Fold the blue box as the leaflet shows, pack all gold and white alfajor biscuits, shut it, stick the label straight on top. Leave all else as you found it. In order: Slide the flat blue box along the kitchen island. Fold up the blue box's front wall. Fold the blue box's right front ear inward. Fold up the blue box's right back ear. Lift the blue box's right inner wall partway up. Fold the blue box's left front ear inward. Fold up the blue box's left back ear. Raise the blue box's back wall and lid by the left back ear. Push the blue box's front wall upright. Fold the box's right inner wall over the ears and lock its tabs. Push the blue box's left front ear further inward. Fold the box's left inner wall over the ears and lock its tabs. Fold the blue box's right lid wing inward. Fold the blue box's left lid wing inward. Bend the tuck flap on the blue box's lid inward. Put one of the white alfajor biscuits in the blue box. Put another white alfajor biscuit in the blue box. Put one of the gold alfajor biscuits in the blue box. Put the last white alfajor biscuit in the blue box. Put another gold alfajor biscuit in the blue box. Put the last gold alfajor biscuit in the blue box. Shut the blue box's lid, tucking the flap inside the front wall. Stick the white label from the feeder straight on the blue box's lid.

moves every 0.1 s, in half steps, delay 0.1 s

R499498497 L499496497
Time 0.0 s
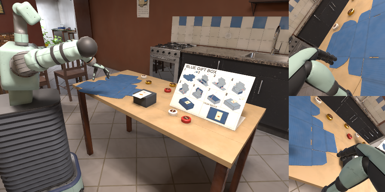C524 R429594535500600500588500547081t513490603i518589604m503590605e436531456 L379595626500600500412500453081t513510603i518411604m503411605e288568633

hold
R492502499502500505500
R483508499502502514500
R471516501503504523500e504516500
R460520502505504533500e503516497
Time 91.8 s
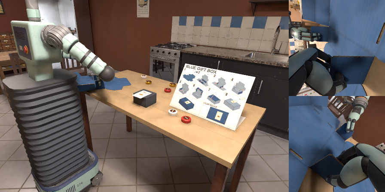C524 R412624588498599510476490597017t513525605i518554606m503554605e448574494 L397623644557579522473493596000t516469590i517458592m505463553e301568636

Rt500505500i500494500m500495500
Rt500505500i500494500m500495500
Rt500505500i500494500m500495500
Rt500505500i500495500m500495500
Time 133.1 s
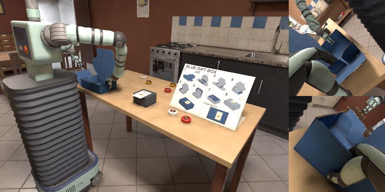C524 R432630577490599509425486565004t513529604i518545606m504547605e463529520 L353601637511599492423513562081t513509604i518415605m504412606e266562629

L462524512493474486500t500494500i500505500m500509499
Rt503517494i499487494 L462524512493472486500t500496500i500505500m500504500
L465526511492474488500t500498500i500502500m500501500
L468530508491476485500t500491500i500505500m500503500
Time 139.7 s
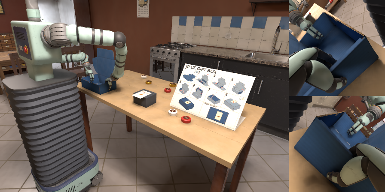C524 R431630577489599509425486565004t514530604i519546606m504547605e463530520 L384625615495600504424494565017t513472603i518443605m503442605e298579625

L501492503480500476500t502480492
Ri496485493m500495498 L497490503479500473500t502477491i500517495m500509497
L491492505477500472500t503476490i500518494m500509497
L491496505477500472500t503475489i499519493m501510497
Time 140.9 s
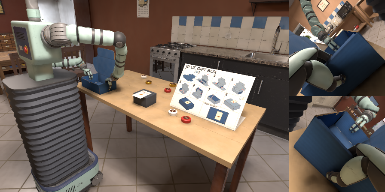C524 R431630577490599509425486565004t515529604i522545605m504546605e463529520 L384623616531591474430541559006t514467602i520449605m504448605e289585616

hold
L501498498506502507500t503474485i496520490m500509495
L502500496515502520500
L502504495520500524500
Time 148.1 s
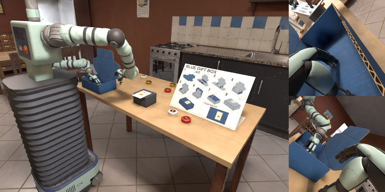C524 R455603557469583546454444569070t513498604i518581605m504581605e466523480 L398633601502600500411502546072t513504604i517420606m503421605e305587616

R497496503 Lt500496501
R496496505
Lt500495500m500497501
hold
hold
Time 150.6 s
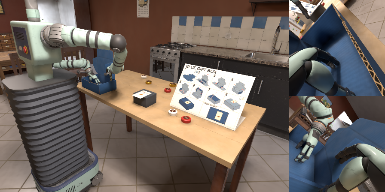C524 R433604581480588542461453580070t513498604i518582605m503579605e467531490 L397633601501600500411501546062t512500605i517426606m503425605e305587616

R506490555484514493500m500502500 Lt501493500i500499500m500497500
R505494524m500503500 Lt500495500i500498500m500497500
R487498475506496501500 Lt500497500i500497499m500496500
R484504443515488505500m499502500 Lt500498500
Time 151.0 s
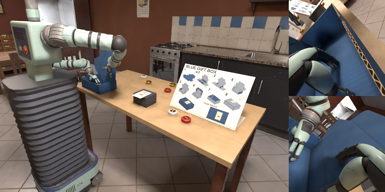C524 R433603590487594533467465588070t513498604i517581605m504580605e467533496 L397633601501600499411501546063t513500605i517425606m504424605e305587616

R497508437518484508500 Lt500499501i500496500
R518508444519484511500
R539508452517482510500 Lt500499500
R556506461516482509500
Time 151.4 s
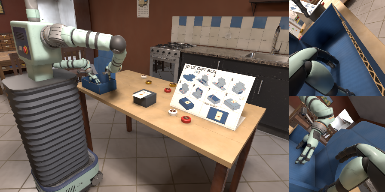C524 R433604578479588543461452578071t513498604i517581605m503582605e467531488 L398633601501600500411501546066t512501605i517422606m503423605e305587616

R567504473512484507500m500499500 Lm500497501
R556502483507488505500
R525500493 Lt500499501i500499500
hold
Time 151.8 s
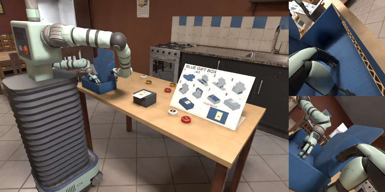C524 R445605572468582548455442568071t513498604i517581605m503581605e467528489 L398633601501600500411501546066t512501604i518422606m504423605e305587616

hold
Lt500499500
R499498502
R491496485495504496500 L492492503
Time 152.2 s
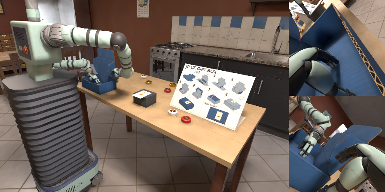C524 R446605572468582548455442568071t513498604i517581605m503581605e467528490 L398633601501600500411501546067t512502605i518421606m504424605e305587616

R475490458484510491500 L492454503
R459486449475514487500 L490416502497502497500t500501500i500499499m500498500
R448488460473514486500 L481404505496504494500
R438492488473512486500 L470408513494506489500
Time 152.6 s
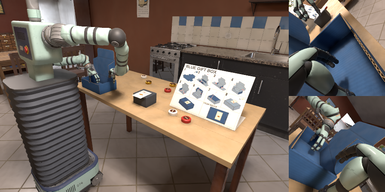C524 R441604564479590539457456579071t513498604i517581605m503581605e466523482 L396621602503600499412503547068t512501604i518421606m503420606e303584620

R426498524473512488500 L458418525491506485500i500499500e451472527
R420502548473512488500 L447440542488506482500e429478512
R418502553473512488500 L436468557486502478500e410482500
R426512555474512489500 L430486565484500476500e405486489
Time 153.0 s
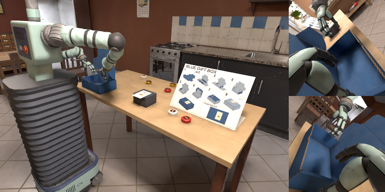C524 R425605569490597520462478590071t513498604i517581605m503581605e466528481 L387606608515598492415517549070t512502604i518419605m503419605e292578625

R439530558478508490500 L426492568484500476500e411488478
R457550558483504490500 L431494572484498476500e426490474
R473568551488502493500 L438494577485498474500e448496475
R486578537491502496500 L447496581485498474500e470502478
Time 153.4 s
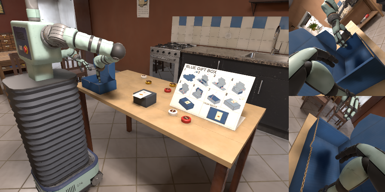C524 R413614581498600505466495594071t513498604i517581605m503581605e464543500 L372604624534592481420539545070t512502604i518419605m503419605e273576621

R495582517 L456498585485496474500
R500574504 L470498568489496480500
R501558498 L487498529496498489500
R502536496
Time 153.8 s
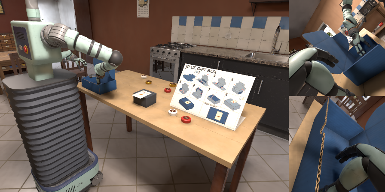C524 R411631585498600501466499594071t513498604i517581605m503581605e459555508 L364604639549583474427556539070t512502604i518419605m503419605e270576618

R502514496501500498500 L499496497500500500500
hold
Rt500501500
hold
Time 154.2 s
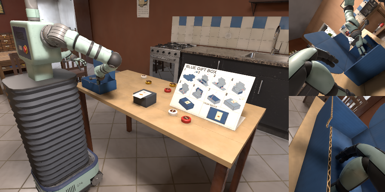C524 R411633585499600501466499594071t513497604i517581605m503581605e458557508 L364603639550583474427556539070t512502604i518419605m503419605e270577618

Rm501500501
Rt500502501
L502498496
hold
Rt500502500
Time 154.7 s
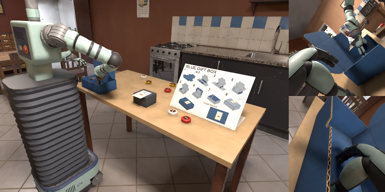C524 R411633585500600501467499594071t513497605i517581605m503581605e458558508 L364604639550583473427556539070t512502604i518419605m503419605e270577618

hold
Rt500505501i500497501m500498501
Rt500511501i500492501m500496500 L504498502
Rt500514501i500491500m500495500 L525502528499500497500
Rt500515501i500492500m500494500 L548508556496500494500
Ri500494500 L556510566496498494500
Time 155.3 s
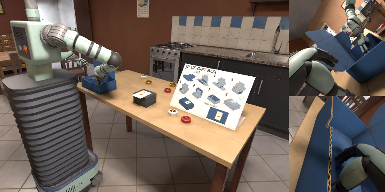C524 R411633585500600501466499594065t512499605i517575606m503578605e458557508 L368604644551581473428558539070t512502604i518419605m503419605e274577620

Rt501510500i500499500m500499500 L558510561498496495500
Rt500507500i500501500m500501500 L558504521500498496500
Rt500504500i500502500m500502500 L550500481
Rt500503500i500503500 L525498458
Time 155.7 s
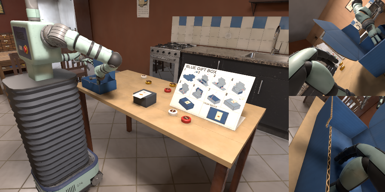C524 R411633585499600501466499594063t513500605i518574606m504577605e458557508 L381606652554579471430562537070t512502604i518419605m503419605e290578626

Rt500501501i500504500m500503501 L500496450
L478496446
Rm500502500 L469496442501500503500
Rt500500499i500502500 L483496435502498505500
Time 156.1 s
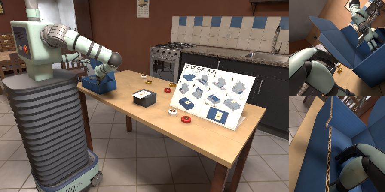C524 R411633585499600501466499594065t513500605i518578606m504577605e458557508 L379606641554579472430561537070t512502604i517420605m503419605e285581621

L502496431503498508500
Rt500501500 L520494430505494509500
L531492435504490511500i502496500
Rt500501501 L544492445505488513500
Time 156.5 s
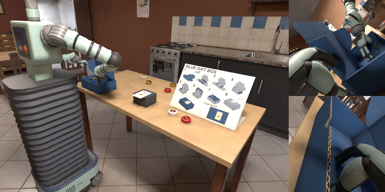C524 R411633585499600501466499594067t513499604i518579606m504578605e458557508 L381606627550584477424555535069t512502604i517422606m503419605e278583615

L555492459506486516500i502496499
L561488476507484518500
L562486492507482518500i500501500
L559488506508484517500m500497499
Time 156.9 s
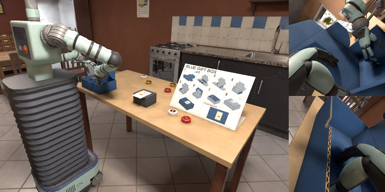C524 R411633585500600501466499594067t513499605i518579606m504578605e458557509 L392605620541590486414543528070t512502604i519418605m504421606e284582618

L543490510505488513500
L499496493501498503500
L456502476498510490500m500497500
L438506482495516482500
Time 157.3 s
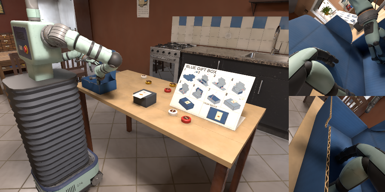C524 R411633585499600501466499594067t513499605i518579606m504578605e458557509 L396604620536593490411538524070t512502604i518419605m504419605e291582621

L439508499492518479500
L445508526493516482500m499499500e454498484
L449506545494516484500m499500500
L461504559493516486500
